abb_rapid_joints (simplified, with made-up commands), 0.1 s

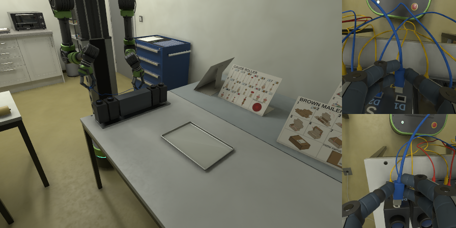R joints -15 -16 129 -38 -111 -98, 348 -203 929, 1 8 -100, -16 98 8, 8, tips 0 -14 145, 12 11 146, -12 11 147. L joints -22 -15 114 -30 -110 -72, 343 148 843, 3 -16 -99, -5 99 -16, 7, tips 0 15 144, 12 -7 146, -12 -11 146. Torso joints 689. Base. Camera 1684 -465 1479, -70 49 -51, 56 83 3
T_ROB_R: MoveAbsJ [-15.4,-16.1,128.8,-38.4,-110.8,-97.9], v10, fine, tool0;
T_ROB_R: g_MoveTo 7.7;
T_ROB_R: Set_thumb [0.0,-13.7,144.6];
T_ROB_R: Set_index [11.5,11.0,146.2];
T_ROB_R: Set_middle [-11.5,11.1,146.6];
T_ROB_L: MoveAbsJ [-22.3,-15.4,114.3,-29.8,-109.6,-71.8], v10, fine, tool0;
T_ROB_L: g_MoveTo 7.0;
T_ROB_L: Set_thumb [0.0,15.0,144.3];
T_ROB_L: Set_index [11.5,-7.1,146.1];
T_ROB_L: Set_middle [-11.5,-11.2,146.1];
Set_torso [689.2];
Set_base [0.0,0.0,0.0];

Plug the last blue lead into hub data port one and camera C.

T_ROB_R: MoveAbsJ [-16.8,-16.1,127.3,-36.6,-110.8,-95.3], v100, fine, tool0;
T_ROB_R: g_MoveTo 0.0;
T_ROB_R: Set_thumb [0.0,1.4,138.2];
T_ROB_R: Set_index [11.5,-0.5,141.6];
T_ROB_R: Set_middle [-11.5,-2.9,140.6];
T_ROB_L: MoveAbsJ [-21.3,-13.9,109.7,-29.6,-105.8,-71.2], v200, fine, tool0;
T_ROB_L: g_MoveTo 0.0;
T_ROB_L: Set_thumb [0.0,-0.1,137.6];
T_ROB_L: Set_index [11.5,4.4,140.5];
T_ROB_L: Set_middle [-11.5,1.1,141.2];
